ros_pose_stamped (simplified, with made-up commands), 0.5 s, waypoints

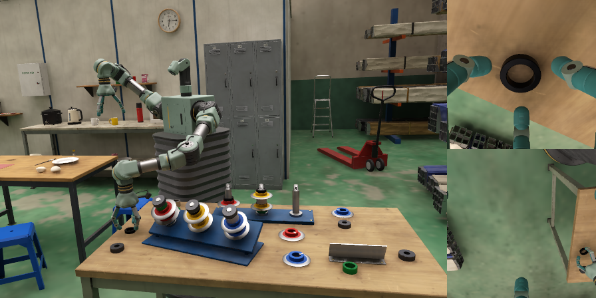R 373 -257 463, 0 0 -100, 0 100 0, 142, tips 0 -82 147, 71 41 147, -71 41 147. L 586 278 33, 0 0 -100, -14 99 0, 66, tips 0 41 147, 35 -20 146, -35 -20 146. Base. Camera 1230 1572 647, -67 -71 -21, -72 69 -5
right_pose: {position: {x: 0.3727, y: -0.2572, z: 0.4626}, orientation: {x: -0.001, y: -1.000, z: 0.000, w: 0.000}}
right_gripper: {position: 0.1421}
right_thumb: {thumb_x: 0.0000, thumb_y: -0.0818, thumb_z: 0.1467}
right_index: {index_x: 0.0707, index_y: 0.0408, index_z: 0.1467}
right_middle: {middle_x: -0.0707, middle_y: 0.0408, middle_z: 0.1467}
left_pose: {position: {x: 0.5856, y: 0.2775, z: 0.0329}, orientation: {x: 0.070, y: -0.998, z: -0.002, w: 0.001}}
left_gripper: {position: 0.0656}
left_thumb: {thumb_x: 0.0000, thumb_y: 0.0408, thumb_z: 0.1466}
left_index: {index_x: 0.0355, index_y: -0.0203, index_z: 0.1465}
left_middle: {middle_x: -0.0353, middle_y: -0.0203, middle_z: 0.1463}
base: {forward: 0.0000, left: 0.0000, turn_left: 0.000}

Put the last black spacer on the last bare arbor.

right_pose: {position: {x: 0.3725, y: -0.2574, z: 0.4625}, orientation: {x: -0.001, y: -1.000, z: 0.000, w: 0.000}}
left_pose: {position: {x: 0.5847, y: 0.2764, z: 0.0122}, orientation: {x: 0.070, y: -0.998, z: -0.001, w: 0.000}}
left_gripper: {position: 0.0408}
left_thumb: {thumb_x: 0.0000, thumb_y: 0.0271, thumb_z: 0.1467}
left_index: {index_x: 0.0238, index_y: -0.0133, index_z: 0.1465}
left_middle: {middle_x: -0.0239, middle_y: -0.0135, middle_z: 0.1463}
base: {forward: -0.0001, left: 0.0001, turn_left: 0.000}
